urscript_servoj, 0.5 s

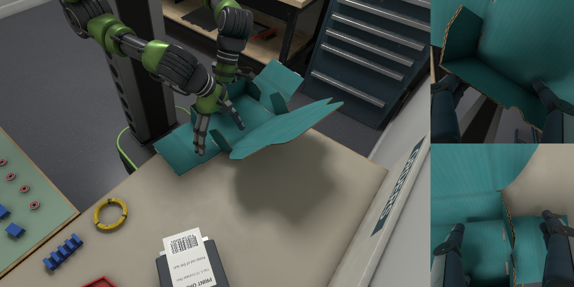R joints -7 -2 98 36 -70 87, 544 -120 869, 40 -6 -91, -7 -100 4, 126, tips 0 -76 146, 12 74 147, -12 73 147. L joints -28 0 99 17 -78 139, 420 28 854, -8 23 -97, 35 -90 -24, 108, tips 0 62 146, 12 -63 147, -12 -63 147. Torso joints 709. Base. Camera 885 -462 1447, -45 43 -78, 67 74 2
servoj([-0.1199, -0.0268, 1.7098, 0.6206, -1.2280, 1.5233]) # right
rq_move(0) # right
set_thumb([0.000, -0.076, 0.146]) # right
set_index([0.012, 0.074, 0.147]) # right
set_middle([-0.012, 0.073, 0.147]) # right
servoj([-0.4954, -0.0080, 1.7239, 0.2881, -1.3664, 2.4282]) # left
rq_move(38) # left
set_thumb([0.000, 0.062, 0.146]) # left
set_index([0.012, -0.063, 0.147]) # left
set_middle([-0.012, -0.063, 0.147]) # left
set_torso([0.709])
set_base([0.000, 0.000, 0.0000])

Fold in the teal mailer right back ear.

servoj([-0.0790, 0.0260, 1.6497, 0.6839, -1.2865, 1.5078]) # right
rq_move(55) # right
set_thumb([0.000, -0.056, 0.145]) # right
set_index([0.012, 0.055, 0.146]) # right
set_middle([-0.012, 0.056, 0.146]) # right
servoj([-0.5029, 0.0035, 1.6968, 0.2708, -1.3787, 2.4316]) # left
rq_move(36) # left
set_thumb([0.000, 0.063, 0.146]) # left
set_index([0.012, -0.062, 0.148]) # left
set_base([0.000, 0.000, -0.0004])
